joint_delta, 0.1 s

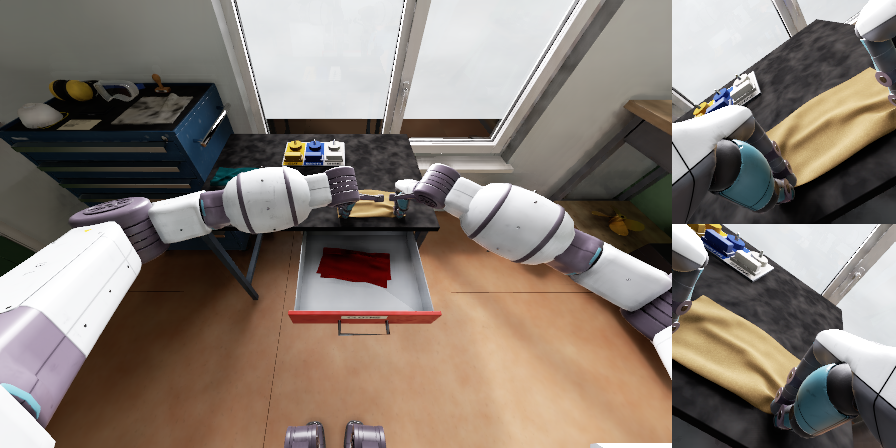R joints 68 52 -59 112 32 -70 56, 714 -220 828, 0 0 -100, 100 0 0, 0, tips 19 50 154, 30 60 154, 6 63 155. L joints 87 28 -83 105 29 -81 78, 712 -34 826, -1 0 -100, -100 1 1, 0, tips 21 -53 153, 30 -64 155, 6 -64 155. Torso joints 465. Base. Head 0 52. Camera 199 0 1417, 62 0 -79, 0 -100 0

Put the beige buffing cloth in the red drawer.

R500500500500500500500501t503515496i499493497m500496498 Lt501498498i500501499m500497499 B500500500
